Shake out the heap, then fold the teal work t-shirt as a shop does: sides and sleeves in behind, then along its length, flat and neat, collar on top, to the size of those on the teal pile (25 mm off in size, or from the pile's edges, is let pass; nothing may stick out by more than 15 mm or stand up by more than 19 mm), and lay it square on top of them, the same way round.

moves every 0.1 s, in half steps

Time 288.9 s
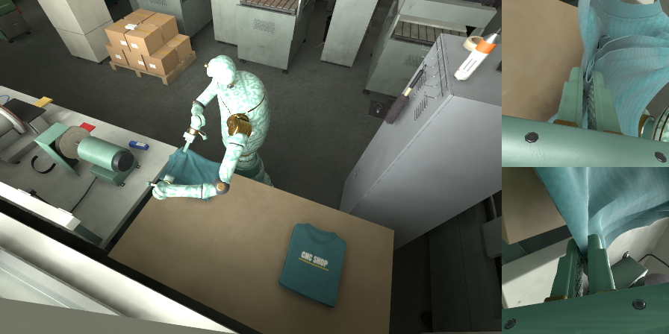C554 R398793490455568442510440421007e410780589 L386793438485569571543440567007e467762408

R496464501501494523500e497496497 L502464498510498521500e521524509
R496464501501494523500 L502464500508500520500e516524512
R495464503499494522500 L502466502508500520500e513526513
R495464503499494522500 L502464500508500520500e511526515
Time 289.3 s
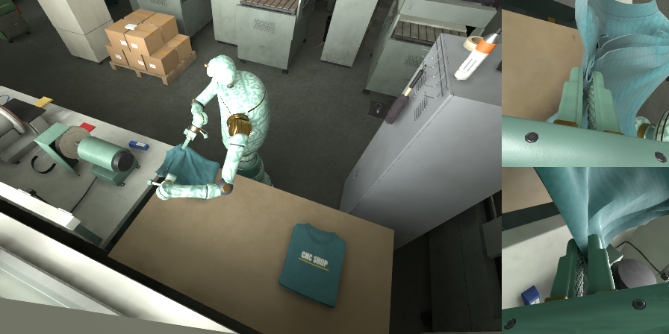C554 R397785491447560440523443421007e409779589 L387786437474561575552443564007e471768410

R495464503502494521500 L502464500508500520500e508528518
R495464503502492521500 L502466500508498520500e505528522
R493464503499492522500 L503466503508498520500e503530525
R493464505499492522500 L503464503508500520500e500530527
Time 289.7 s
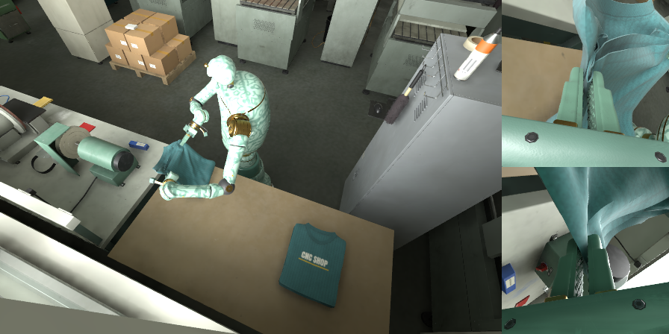C554 R396778491441551438536448423007e406776589 L387778437464551578559448561007e472774415

R493464505499490522500 L503466503508498520500e496528528
R493468503500490520500 L503468503506498520500e496524528
R496480501499494512500 L503480503503500513500e496514518
R500492500 Le497506505
